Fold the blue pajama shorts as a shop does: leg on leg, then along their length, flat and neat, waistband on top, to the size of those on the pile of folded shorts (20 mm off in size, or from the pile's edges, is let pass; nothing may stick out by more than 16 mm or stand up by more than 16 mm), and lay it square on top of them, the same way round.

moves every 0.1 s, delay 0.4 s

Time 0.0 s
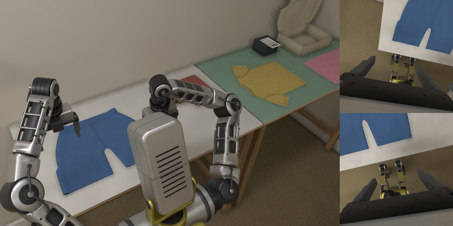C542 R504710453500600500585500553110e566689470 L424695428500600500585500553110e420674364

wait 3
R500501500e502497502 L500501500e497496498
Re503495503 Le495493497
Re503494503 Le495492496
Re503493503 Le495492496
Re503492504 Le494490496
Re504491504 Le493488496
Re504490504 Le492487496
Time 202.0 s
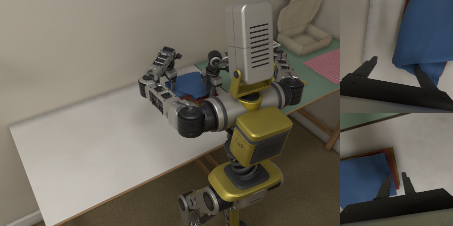C542 R567758573499600501554502416029e639701571 L513759596501597523554519418098e493702514

R483495526499499507496 L505497497501501497485
R482496528499499507500 L506497497501501497500
R482497529499499507496 L506498498501500496486
R483498527499499507500 L505499499501500496500
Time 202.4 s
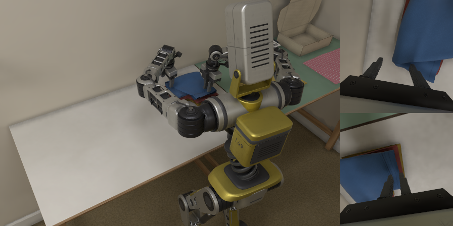C542 R563754578492600500555505416017e640700571 L514756596503597525554519418071e491701513

R484499524499500506500 L505499500501501497486
R484500522499500505500 L505500501501501497500
R484501520500499505500 L504500502501500496488
R484502518500499504500 L502501503501500497500
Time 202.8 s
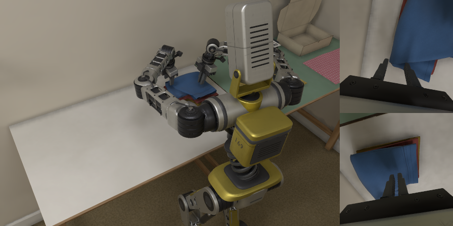C542 R556752589482598498555508417009e635701572 L516755595507596526554518418043e489701512

R484502517499500504491 L502501503501501497492
R485502516499500504500 L503501503
R487503514500500503500 L502501503500500498493
R489503512500500502500 L502501503500500498500
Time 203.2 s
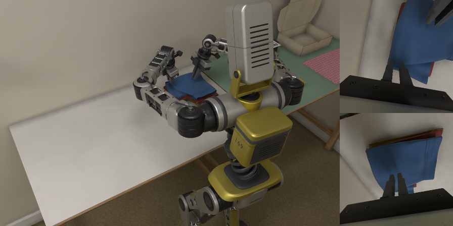C542 R548752600473596495555511417009e628702571 L518755595513595528555516418016e488702511

R490502510500500502500 L501501502501500498500
R494501505
hold
R500500501 L500500500
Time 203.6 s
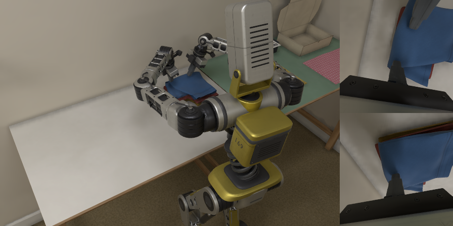C542 R542752606469595494555512417000e619702570 L519755596516594529554515418000e489703511

hold
hold
R498501501 L499501502
R497503502 L497501504499501500500
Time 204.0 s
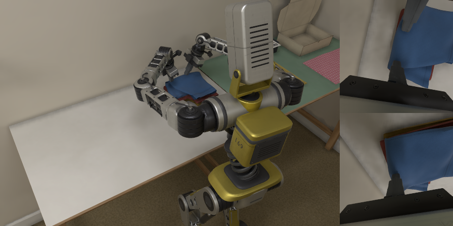C542 R539753609467594493555514418000e614702569 L519755597519594529555515418000e489704511

R496504503500500501500 L496502504
R497505504 L496503504
R497506504 L496504504
R496507504 L497505504
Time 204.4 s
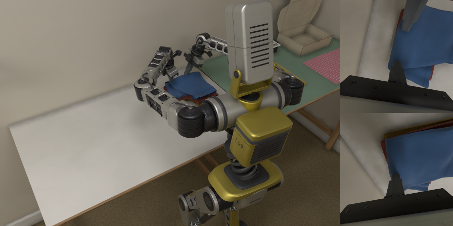C542 R539753610467594493555514417000e614702569 L519755597518594529555515418000e489704512

R497508504 L498506504
R498509503 L498507503
R499509502 L498507502
R499508502 L499507502
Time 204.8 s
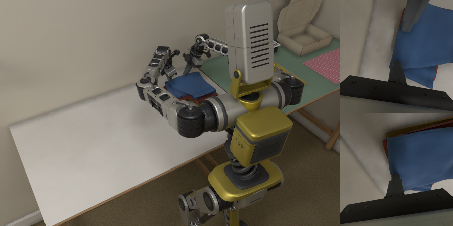C542 R537756611466594493555514417000e611703568 L517756599519594528554514417000e491704513

R500508501 L499507502
R500507501 L500507501
R500504501 L500504500499500500500
hold
